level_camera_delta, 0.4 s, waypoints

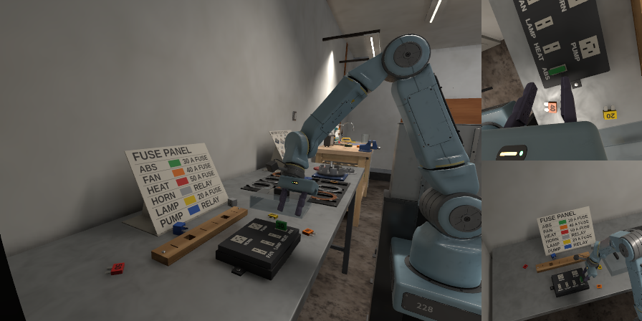R 122 233 630, -30 86 -40, -79 1 61, 41. Base. Camera 323, 0 16 99, 100 -2 0

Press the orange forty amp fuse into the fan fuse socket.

R521498514528531472500 B500500500
